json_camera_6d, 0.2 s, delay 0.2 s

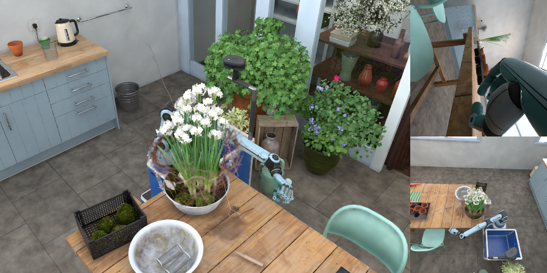R 423 374 2086, -33 91 -24, 72 8 -69, 7, tips 21 38 128, 21 74 130, 7 52 88, -11 48 78, -25 46 71. Camera 2360, 0 -79 -61
{"arm": {"position": [0.423, 0.374, 2.086], "rotation": [0.609, 0.397, 0.687, 0.723, 0.079, -0.687], "gripper": 0.007, "thumb": [0.021, 0.038, 0.128], "index": [0.021, 0.074, 0.130], "middle": [0.007, 0.052, 0.088], "ring": [-0.011, 0.048, 0.078], "little": [-0.025, 0.046, 0.071]}}

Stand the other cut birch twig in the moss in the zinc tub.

{"arm": {"position": [0.336, 0.363, 2.068], "rotation": [0.611, 0.525, 0.592, 0.535, 0.277, -0.798], "gripper": 0.007, "thumb": [0.021, 0.038, 0.128], "index": [0.021, 0.073, 0.130], "middle": [0.007, 0.052, 0.088], "ring": [-0.011, 0.048, 0.078], "little": [-0.025, 0.046, 0.071]}}
